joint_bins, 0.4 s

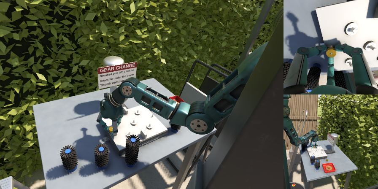R joints -86 16 88 11 -65 163, 89 459 55, 0 0 -100, 22 -98 0, 30, tips 0 -23 151, 19 11 151, -22 12 152. Torso joints 761. Base. Camera -390 206 624, 79 22 -57, 33 -94 10

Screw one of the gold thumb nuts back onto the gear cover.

128 129 138 127 117 130 103 128 123 128 133 131 129 121 132 127 128 128 128 128
